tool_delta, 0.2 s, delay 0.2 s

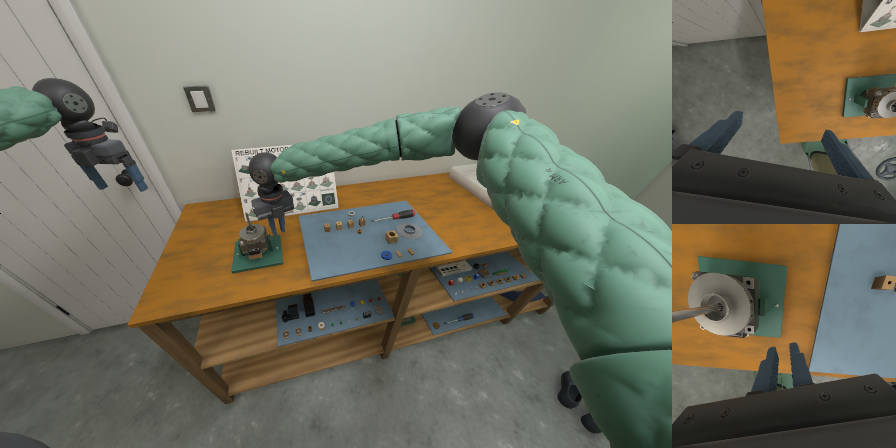R -184 469 552, -1 100 1, 84 0 54, 17. L -597 312 554, 0 100 0, 100 0 -7, 110. Camera 1461, 0 63 78, 100 0 0

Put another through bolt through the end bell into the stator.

R482614523500499503500 L499499500
